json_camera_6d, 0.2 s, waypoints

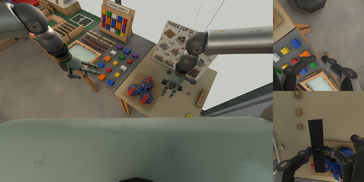R 224 -43 650, 4 36 93, -45 84 -30, 20, tips 0 -20 144, 23 77 145, 0 18 146, -23 87 142. L -314 -85 589, 0 43 91, -95 28 -13, 10, tips 0 15 145, 23 -102 129, 0 -13 146, -23 -102 129. Base. Camera 720, 0 -42 -91
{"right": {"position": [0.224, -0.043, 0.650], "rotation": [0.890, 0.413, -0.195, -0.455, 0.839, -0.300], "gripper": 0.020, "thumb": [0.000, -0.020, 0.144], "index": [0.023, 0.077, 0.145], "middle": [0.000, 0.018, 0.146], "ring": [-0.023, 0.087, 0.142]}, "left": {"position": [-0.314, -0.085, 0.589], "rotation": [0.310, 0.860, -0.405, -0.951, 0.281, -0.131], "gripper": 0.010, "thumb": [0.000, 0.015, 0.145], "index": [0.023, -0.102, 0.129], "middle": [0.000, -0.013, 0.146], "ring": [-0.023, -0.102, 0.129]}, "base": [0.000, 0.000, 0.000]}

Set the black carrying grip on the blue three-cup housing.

{"right": {"position": [0.172, -0.048, 0.649], "rotation": [0.873, 0.440, -0.208, -0.484, 0.830, -0.276], "gripper": 0.005, "thumb": [0.000, 0.001, 0.135], "index": [0.023, 0.078, 0.145], "middle": [0.000, -0.015, 0.128], "ring": [-0.023, 0.089, 0.140]}, "left": {"position": [-0.314, -0.084, 0.589], "rotation": [0.310, 0.860, -0.405, -0.951, 0.280, -0.131], "gripper": 0.010, "thumb": [0.000, 0.015, 0.144], "index": [0.023, -0.103, 0.129], "middle": [0.000, -0.013, 0.146], "ring": [-0.023, -0.102, 0.129]}, "base": [0.000, 0.000, 0.000]}
